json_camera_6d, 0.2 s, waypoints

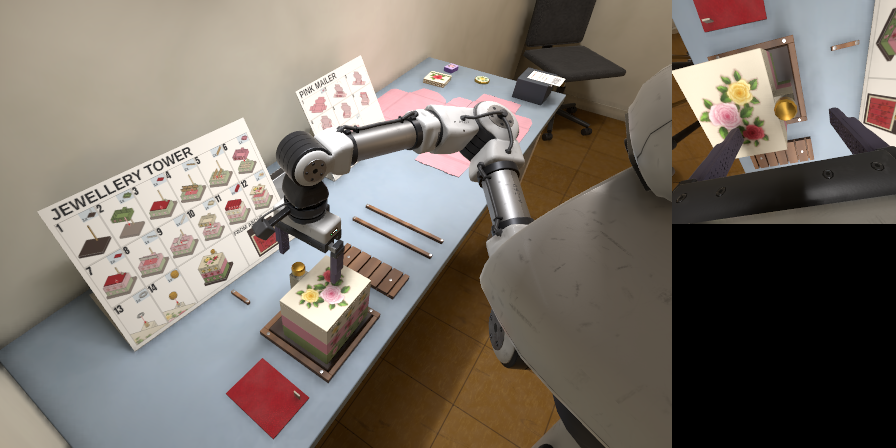R -49 67 767, -1 73 68, -81 -41 42, 110. Base. Camera 1525, 1 -72 -69
{"arm": {"position": [-0.049, 0.067, 0.767], "rotation": [-0.586, 0.551, -0.594, -0.810, -0.406, 0.423], "gripper": 0.110}, "base": [0.000, 0.000, 0.000]}

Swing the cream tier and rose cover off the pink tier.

{"arm": {"position": [-0.020, 0.069, 0.758], "rotation": [-0.583, 0.553, -0.596, -0.813, -0.403, 0.421], "gripper": 0.110}, "base": [0.000, 0.000, 0.000]}
